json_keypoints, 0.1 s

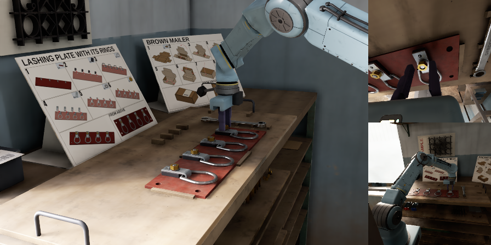R 632 -279 868, -1 -1 -100, -5 -100 1, 32. Base. Camera 256 816 1187, 41 -87 -26, -91 -42 -2
{"arm": {"points": [633.1, -278.7, 988.4, 633.0, -253.4, 868.3, 630.5, -305.4, 868.6]}, "base": [0.0, 0.0, 0.000]}

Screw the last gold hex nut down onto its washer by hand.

{"arm": {"points": [640.3, -277.5, 989.2, 628.2, -254.6, 869.1, 649.9, -302.0, 869.2]}, "base": [0.1, 0.0, 0.000]}
